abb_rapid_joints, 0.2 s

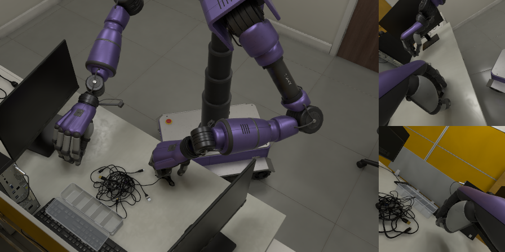R joints 63 -18 -102 43 -29 -6 107, 757 484 833, 24 49 -84, 43 72 55, 0, tips 26 71 217, 37 91 219, 7 90 219, -22 92 213, -48 96 191. L joints -36 22 32 129 55 -73 -34, 352 570 777, -5 2 -100, -90 42 5, 46, tips 26 -46 218, 42 -117 220, 11 -119 219, -18 -72 113, -38 -69 102. Torso joints 566. Camera 471 1529 2286, -12 -62 -78, -98 17 2
T_ROB_R: MoveAbsJ [63.3,-18.2,-102.3,43.1,-29.4,-5.9,106.6], vmax, fine, tool0;
T_ROB_R: g_MoveTo 0.0;
T_ROB_R: Set_thumb [25.9,71.0,217.0];
T_ROB_R: Set_index [37.2,91.4,219.2];
T_ROB_R: Set_middle [6.7,90.4,218.6];
T_ROB_R: Set_ring [-22.0,92.3,212.8];
T_ROB_R: Set_little [-48.5,95.6,191.4];
T_ROB_L: MoveAbsJ [-35.9,22.4,32.5,129.3,55.2,-72.7,-34.4], vmax, fine, tool0;
T_ROB_L: g_MoveTo 46.0;
T_ROB_L: Set_thumb [26.1,-45.8,217.7];
T_ROB_L: Set_index [41.6,-117.4,219.6];
T_ROB_L: Set_middle [11.3,-118.5,219.4];
T_ROB_L: Set_ring [-17.6,-71.9,113.1];
T_ROB_L: Set_little [-37.7,-69.4,102.4];
Set_torso [565.8];

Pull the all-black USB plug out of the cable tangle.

T_ROB_R: Set_thumb [26.0,73.3,216.6];
T_ROB_R: Set_index [36.9,89.9,219.2];
T_ROB_R: Set_middle [6.8,89.9,218.7];
T_ROB_R: Set_ring [-22.0,93.1,212.8];
T_ROB_L: g_MoveTo 46.1;
T_ROB_L: Set_thumb [26.2,-45.1,217.8];
T_ROB_L: Set_index [41.6,-117.5,219.6];
T_ROB_L: Set_middle [11.2,-119.2,219.7];
T_ROB_L: Set_ring [-17.6,-71.0,114.9];
T_ROB_L: Set_little [-36.8,-68.6,104.0];
